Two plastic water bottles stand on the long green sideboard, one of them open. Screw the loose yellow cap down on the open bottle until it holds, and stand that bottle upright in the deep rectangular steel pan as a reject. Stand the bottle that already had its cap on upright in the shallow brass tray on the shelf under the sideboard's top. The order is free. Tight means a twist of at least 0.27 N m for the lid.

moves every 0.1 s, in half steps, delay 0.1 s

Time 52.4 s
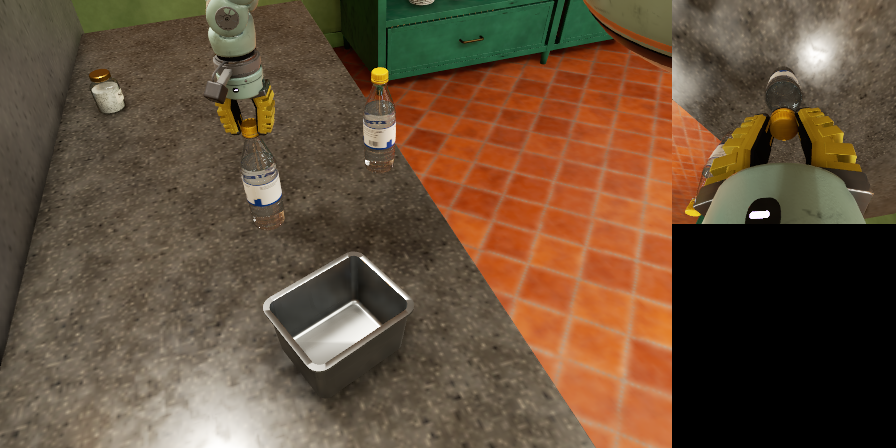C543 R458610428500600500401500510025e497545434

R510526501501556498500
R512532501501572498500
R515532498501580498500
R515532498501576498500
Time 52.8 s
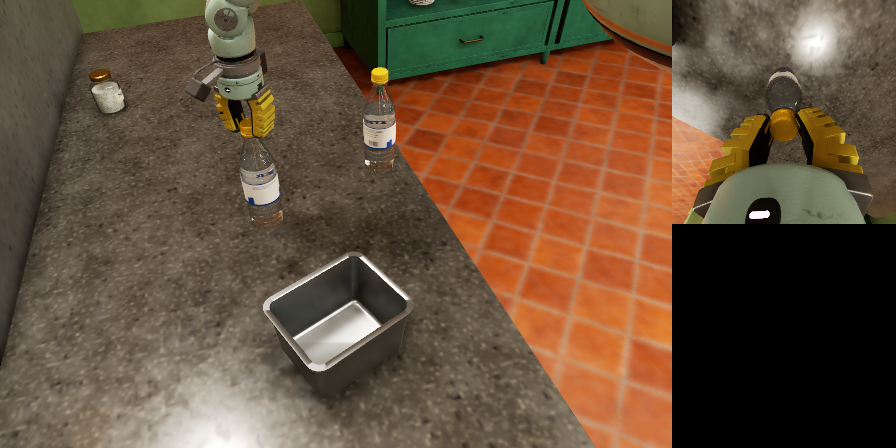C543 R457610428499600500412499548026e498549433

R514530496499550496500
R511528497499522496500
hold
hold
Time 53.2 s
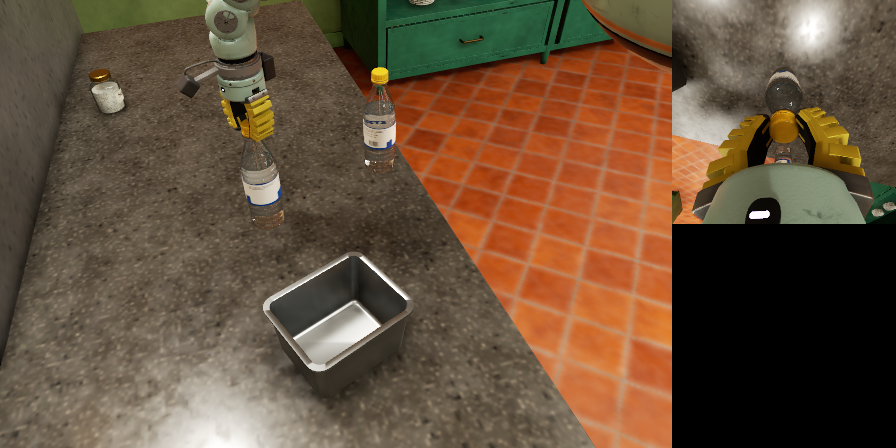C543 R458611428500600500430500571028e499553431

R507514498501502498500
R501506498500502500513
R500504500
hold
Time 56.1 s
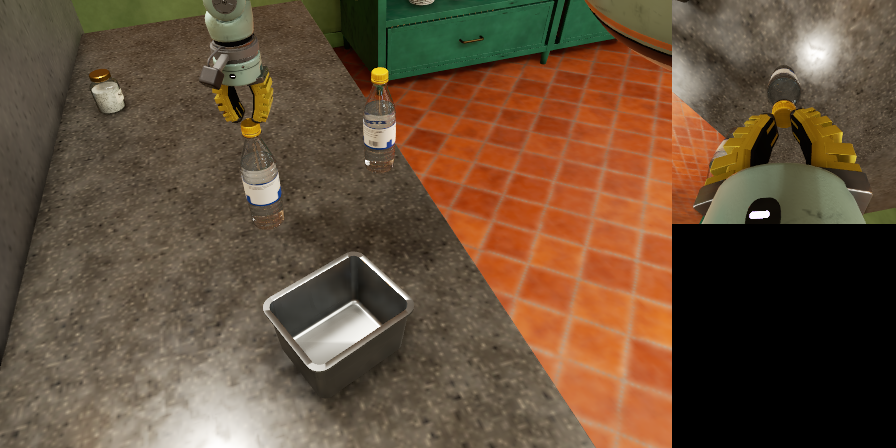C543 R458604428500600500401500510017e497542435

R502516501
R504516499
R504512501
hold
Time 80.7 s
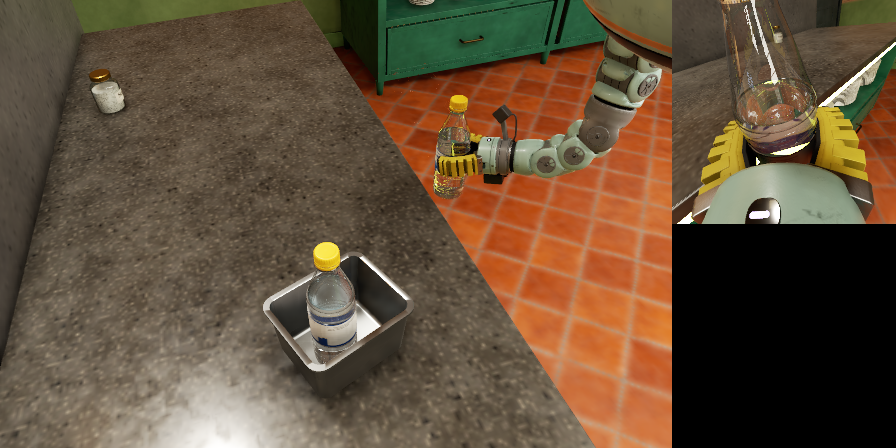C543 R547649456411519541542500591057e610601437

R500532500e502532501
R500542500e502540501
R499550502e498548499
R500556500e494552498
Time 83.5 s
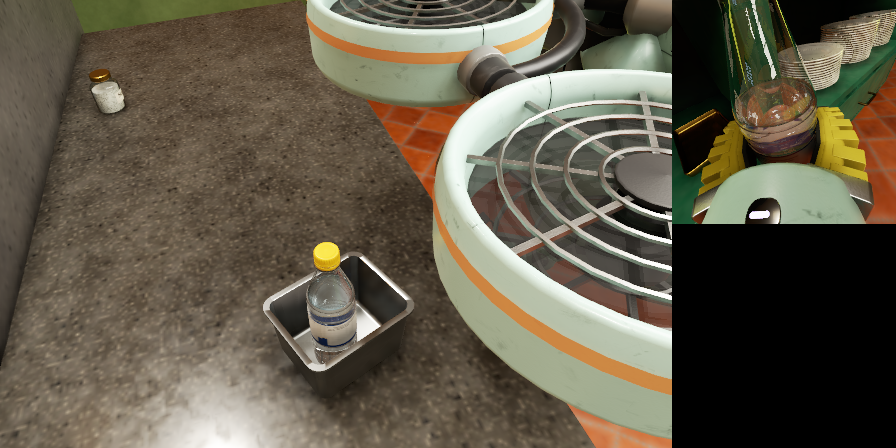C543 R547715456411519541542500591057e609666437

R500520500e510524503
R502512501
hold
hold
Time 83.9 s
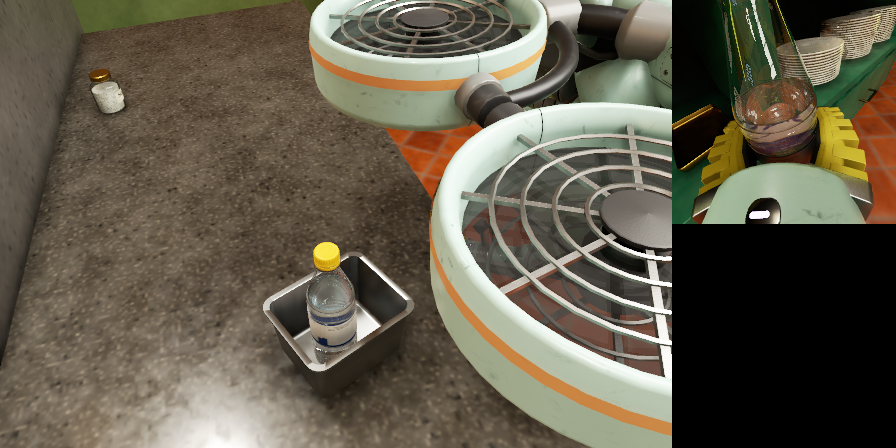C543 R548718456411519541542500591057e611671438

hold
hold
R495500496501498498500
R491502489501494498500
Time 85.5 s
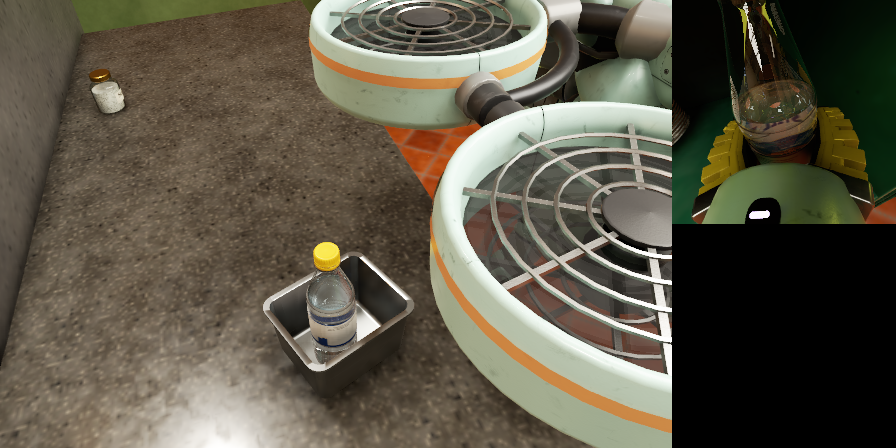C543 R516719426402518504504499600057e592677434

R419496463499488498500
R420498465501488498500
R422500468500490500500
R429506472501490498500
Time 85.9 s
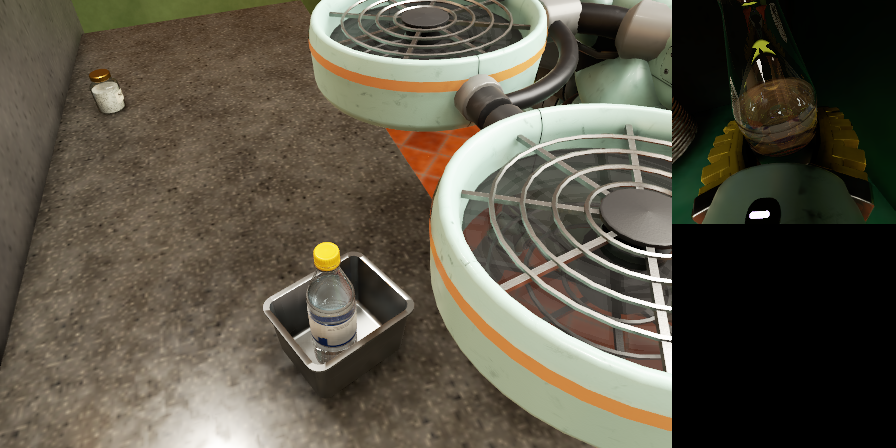C543 R499719418402518495495500600057e579679432

R452516480
R477528492501498498500
R494528498
R502522501
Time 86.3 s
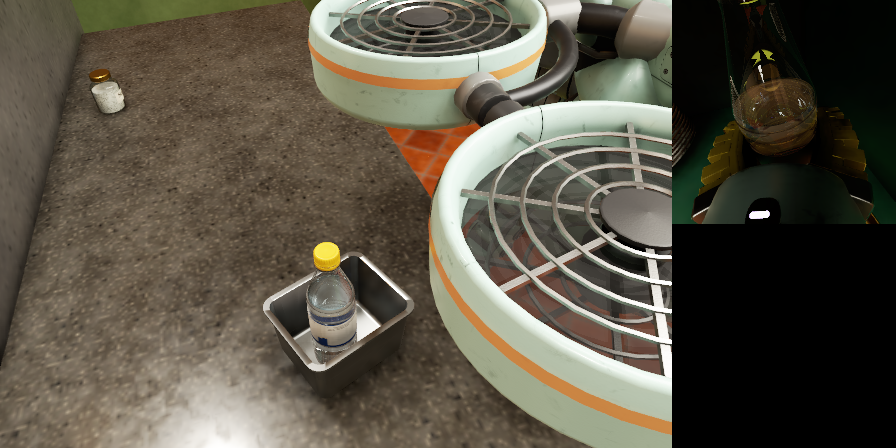C543 R490723414402518491491499600057e566680428

R501514502
R501510502
R499512502
R498512499
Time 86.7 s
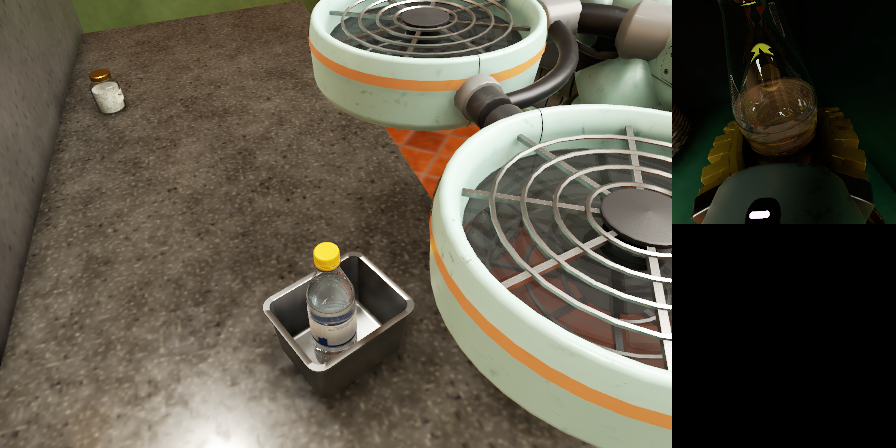C543 R491726415402519491491499600057e563681425

R498508499
R500506500
hold
R502506501501500498500
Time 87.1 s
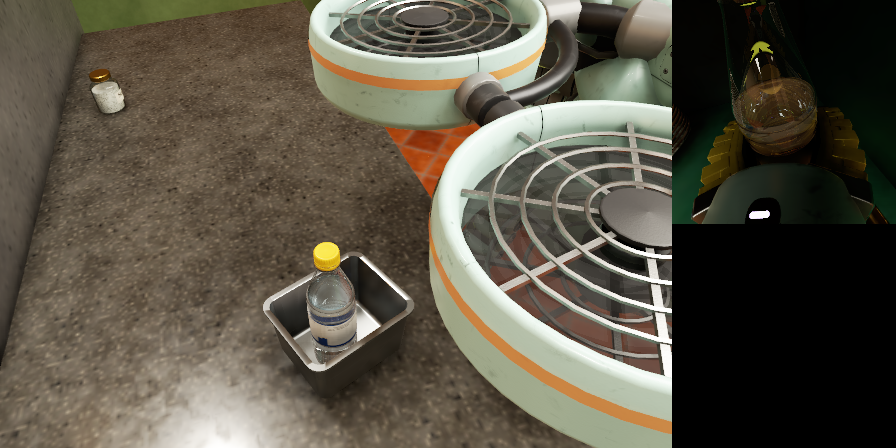C543 R490727414402518491491500600057e561681423

hold
hold
R500504500502500499526
R499502502
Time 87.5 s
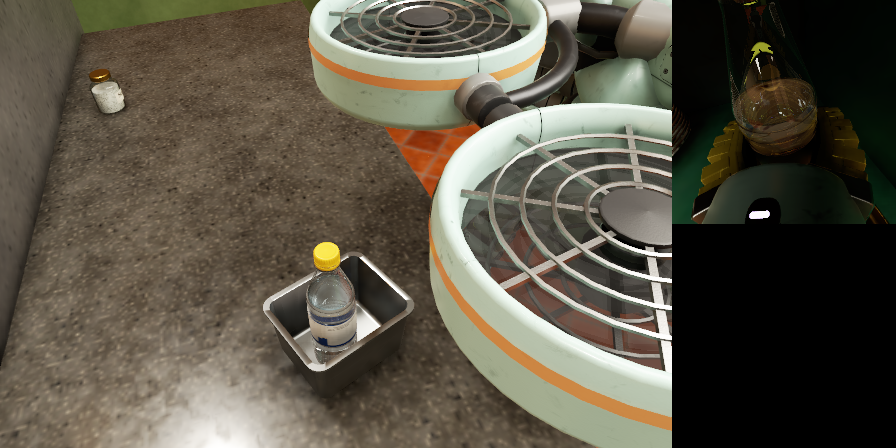C543 R490727414402518491491500600057e560681423

R505500504
R513496504
R530494504
R543488504
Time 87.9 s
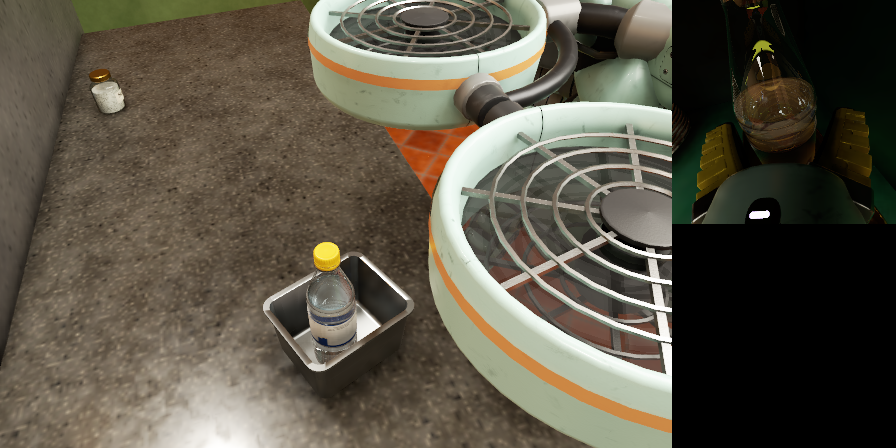C543 R492726415402519491491499600084e563681425

R555484505
R563480505
R569480507
R567480506
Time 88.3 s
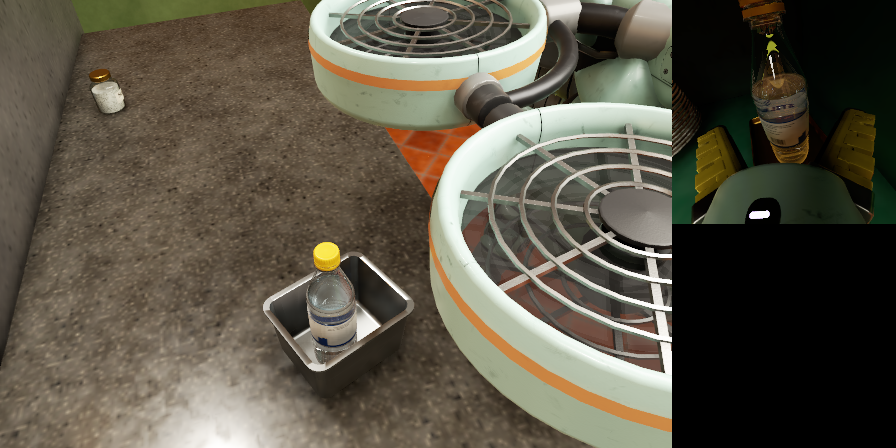C543 R503723416402519492491499600087e575681430

R559482504
R549484503
R535490501
R521494500
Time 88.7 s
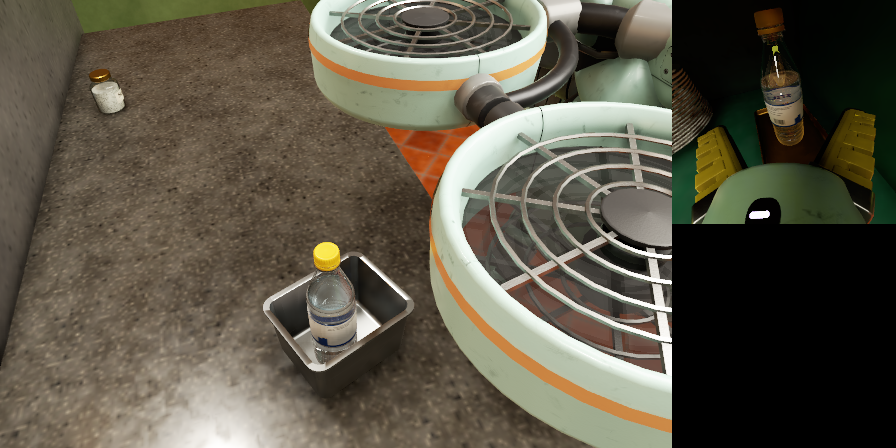C543 R514719417402519492491499600087e588678434

R509498498
hold
hold
hold
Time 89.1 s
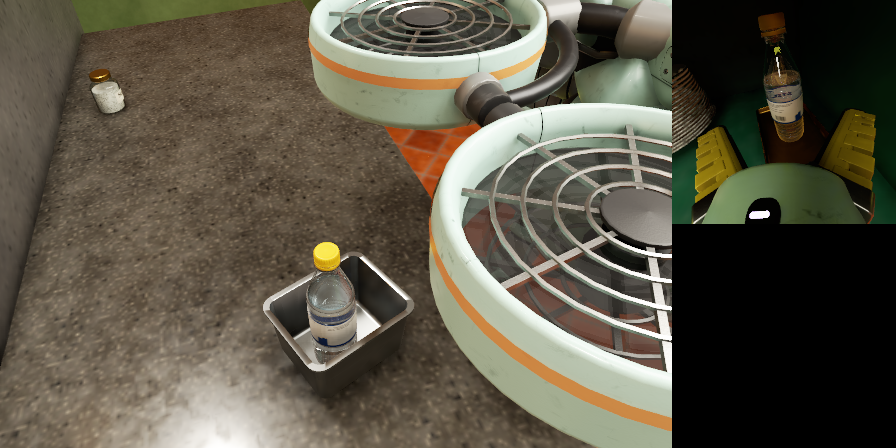C543 R516718417402519491491499600087e590677435

hold
hold
hold
hold
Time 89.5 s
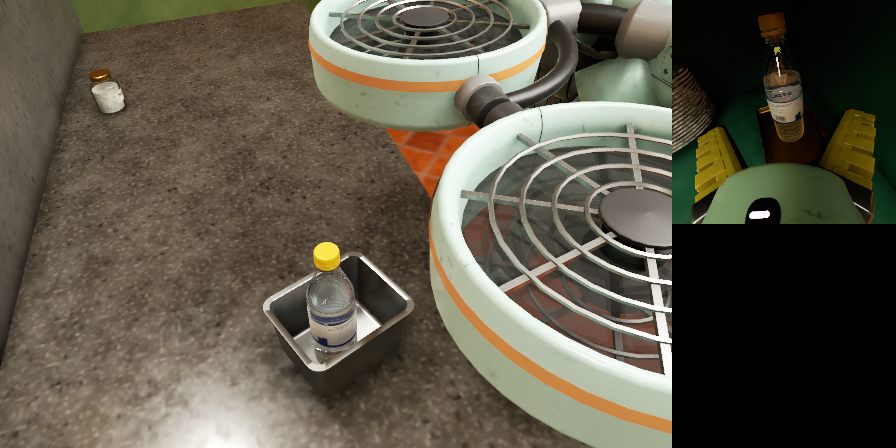C543 R516718417402519491491499600087e590677435

hold
hold
hold
hold
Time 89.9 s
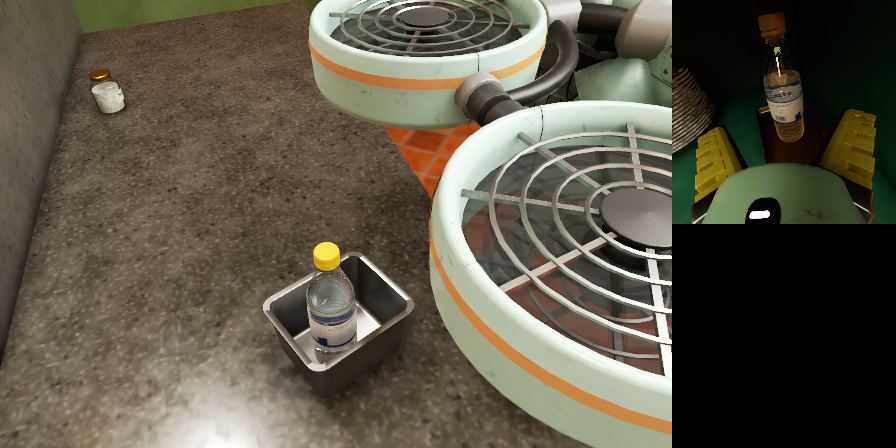C543 R516718417402519491491499600087e590677435

done
